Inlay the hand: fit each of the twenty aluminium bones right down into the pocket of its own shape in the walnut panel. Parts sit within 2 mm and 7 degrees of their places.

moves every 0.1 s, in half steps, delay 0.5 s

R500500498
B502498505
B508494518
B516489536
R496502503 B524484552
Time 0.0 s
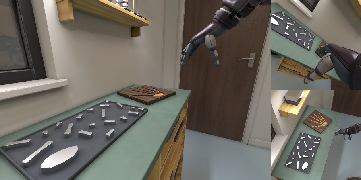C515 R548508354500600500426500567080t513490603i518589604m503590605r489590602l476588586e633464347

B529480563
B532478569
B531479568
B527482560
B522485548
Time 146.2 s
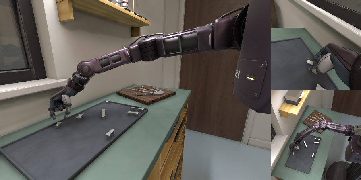C515 R426554360501595467400500498016t513519604i513560605m506537562r491534555l482533550e512494387

R502510498t500502500i500498500
R502522498t500504500i500496500
R502522498i500496500
R502514498t500504500i500496500
Rt500504500i500496500
Ri500496500
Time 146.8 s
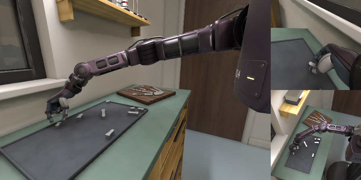C515 R425556357503594467400500493016t513519604i513560605m506537562r491534555l482533550e511498383

Rt499503500i500496500
Rt499503500i500495500
Rt499504500i500495500
R500496498t500504500i500495500
R500488498t500501500i500498500
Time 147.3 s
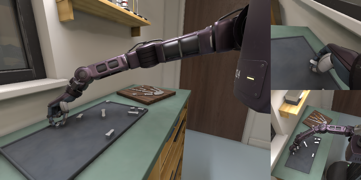C515 R425560357503594467400500493009t513524604i513555605m506537562r491534555l482533550e511501382

R502478500t501503499i501496498m500500499r500500499l500500499
R508466507500506500500m500500498r500500498l500500498
R516460519500514500500t501506499i501494499m500500497
R533460538500526500500r500500498l501500498e532432557
R549462559502538500500r500501498
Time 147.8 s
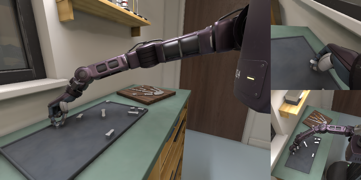C515 R425559357503594467400500493003t512527605i513549606m506537562r491534555l482533550e510501382

R565466578500550500500e555416568
R573470587498558500500e567438568
R579478594498564500500e579460567
R582484597500568500500
R587492602500572498500
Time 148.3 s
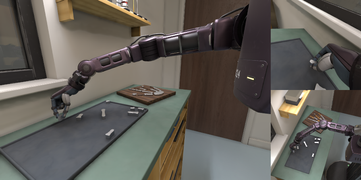C515 R427552362499594467400500502002t513528605i513549606m506537559r491534553l482533548e514492389

R587496604500572498500
R589498604500572500500e571504538
R589500602502572500500e563502530
R591500602502574498500e563502526
R591500602500574498500e553506520
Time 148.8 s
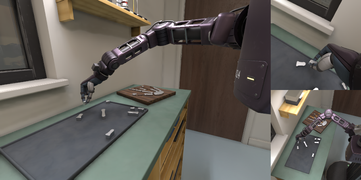C515 R445546385483594471413500550002t513528605i513548606m506537559r492535552l482533547e531478406

R591498602500574498500e550504516
R593500601502574498500e550504514
R592498599502574498500e539506510
R592500599502574498500e532504508
R592500597500572498500e530502506
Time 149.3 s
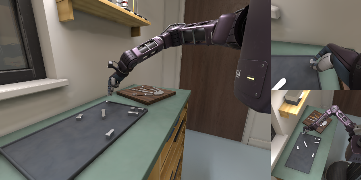C515 R466545411469594486458500591002t513528605i513548606m506537559r492535552l482533547e549479416

R592498597500572498500e527502504
R592498597500572498500e513492501
R592498595502572498500e498484498
R593500595502574498500e491488498
R593504593502572498500e481500498
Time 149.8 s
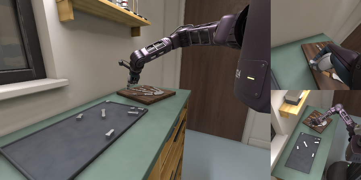C515 R489545438467594506519500598002t513528605i513548606m506537559r492535552l482533547e561480420

R583514585500566500500
R568524572502554500500
R549528547500538500500
R530522528500524500500
R517510513500512500500
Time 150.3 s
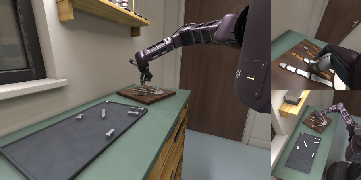C515 R512545463477594524573500569002t513528605i513548606m506537559r492535552l482533547e565478420

R507504503502506500500
R502500500
hold
hold
hold
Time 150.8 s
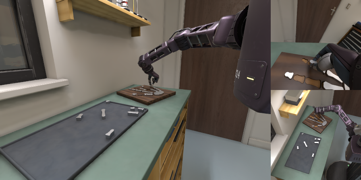C515 R528551480488594531594501533002t513528605i513548606m506537559r492535552l482533547e559483419

hold
R500506498501506496500
R499516496503512493500
R499518496503510495500
R501514496
R502508498
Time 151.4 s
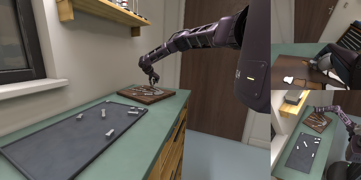C515 R528552481489594532595500531002t513528605i513548606m506537559r492535552l482533547e558484419

R502506498
hold
hold
hold
hold
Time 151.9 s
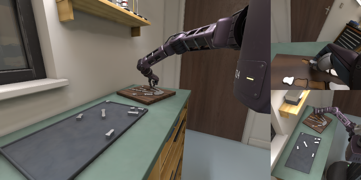C515 R529555480494594534597497525002t513528605i513548606m506537559r492535552l482533547e554487418

hold
hold
R501500496t501504499i501496498m500500499
Rt500501500i500499500m500500499
Rt500499500i500501500m500500501
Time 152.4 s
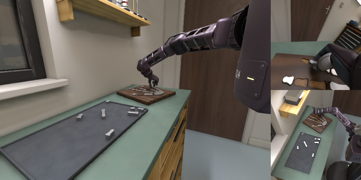C515 R528556481494594534597497525002t513528605i513548606m506537559r492535552l482533547e554488418

Rt499496500i499503500m500500501
R500498498t499494500i499505500
R500494498t499491500i499509499m500500501r500500501l500500501
R500486498t500491499i500506499m500500502r500499502
R499476496t500497499i500503499r500499503
R494466491498496500500t500502500m499500502r500500502l500500502
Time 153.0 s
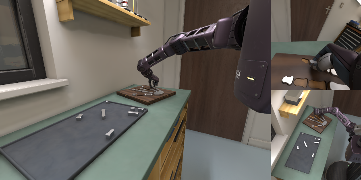C515 R529556480494594534597497525003t513527605i513550607m506537559r492535552l482533547e554488418

R484462483498492498500r500500502e497460496
R469466468496482499500r500500501e499452496
R451472453493470497500i500499500e500462498
R434484436489458496500t500501500e495470497
R419494427487450495500
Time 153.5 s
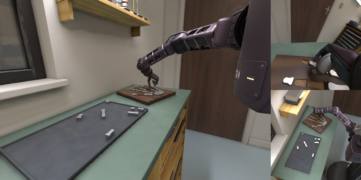C515 R528553480494594534597497526015t513519604i513557605m506537561r492534554l482533548e554486418

R409498419487446495500
R409498417488446492500
R409498417488446492500
R409498419490446492500e457486480
R411498418490448492500e452486477
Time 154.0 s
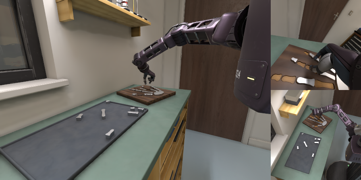C515 R517547470489596526588497548012t512522605i513556605m505537562r492534555l482533550e555477418

R409498417492446491500e450488474
R409498419494446489500e447498472
R409500419494446489500e442500467
R409512417496446489500e439510464
R411526417496448491500e436516458
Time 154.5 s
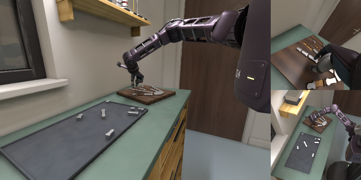C515 R494547449488599511556498583012t513522605i513556605m505537562r492534555l482533550e547473414

R422532429498454492500e445526462
R437530442499462494500e460536474
R459524460501474496500e476534485
R476518474500484498500
R489508488
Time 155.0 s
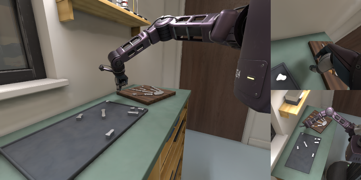C515 R471549428495600501513499599011t513522605i513556605m505537562r492534555l482533550e532472406

R497502495500498500500
hold
hold
hold
hold
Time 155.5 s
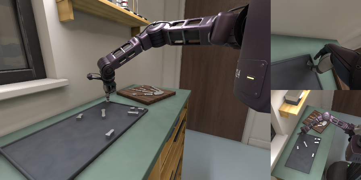C515 R459556417500600500487500599011t513522605i513556605m505537562r492534555l482533550e523479399

hold
R502498500
hold
hold
R502498498
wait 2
R501508496
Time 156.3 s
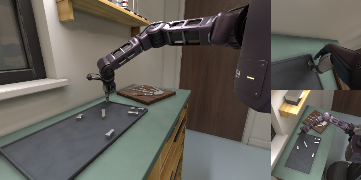C515 R459556417500600500487500599011t513522605i513556605m505537562r492534555l482533550e522480399

R503520493
R503520493
R501512496
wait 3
Rt500506500i500495500
hold
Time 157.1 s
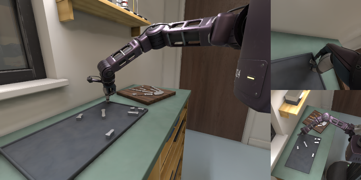C515 R459559416500600500487500599011t513522605i513556605m505537562r492534555l482533550e522481399

Rt500506500i500495500
Rt500506500i500494500
Rt500505500i501495500
Rt500506500i501494500
Rt501504499i501496499
Rt500504498i500495498m500500498r500500498l500500499
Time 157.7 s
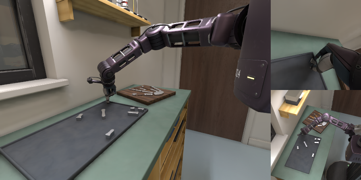C515 R459559416500600500487500599006t513526605i513553606m505537562r492534555l482533550e522482399

R500494498l500500498
R500484498m500500497r500500497
R504472501i501497499l500501498
R513464505500496500500
R526458515500488500500
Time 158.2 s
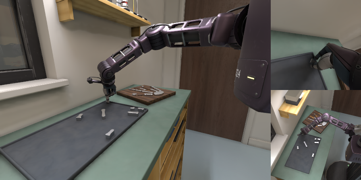C515 R459559416500600500487500599000t513530606i513549606m505537562r492534555l482533550e522482399

R543458528500478500500
R562462540500468500500e588480561
R580466549500460500500e624502574
R592474550500456500500e646518572
R600482548500454500500e653526558
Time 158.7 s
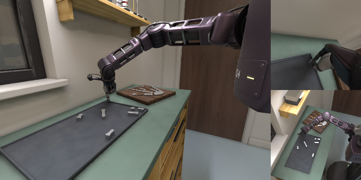C515 R460556417500600500487500599001t512530605i513549606m505537559r492534553l482533547e524479400

R603490544500454500500t502504499m500500499r500501499e656530541
R605494541500454500500
R609498541500454500500
R610498536500454500500
R615498533500454500500
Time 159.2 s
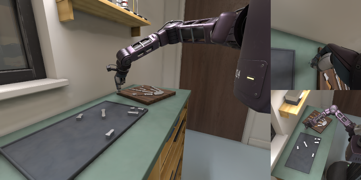C515 R476546427500600500459500591000t512530605i514549606m505537559r492534552l482534547e548476415

R619494530500454500500
R609492524500458498500
R587490516500466498500
R555490509500476500500
R523496503
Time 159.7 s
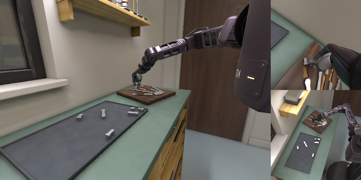C515 R502545438500600500427500568001t513530605i514549606m505537558r492535552l482534547e585484421

hold
R498500498502500498500
hold
hold
hold
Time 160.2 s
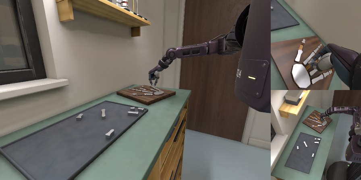C515 R526543444499600500409499542001t514530605i514549606m505537558r492535552l482534547e610492413

hold
R498500498
hold
hold
hold
B499497503
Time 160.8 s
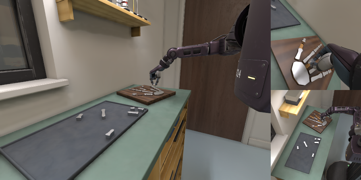C515 R527543445500600500408500540001t514530605i514549606m505537558r492535552l482534547e611492413

B497487511
R500502498 B494474523
B492461534
B490453540
B489450542
B490454540
B492461534
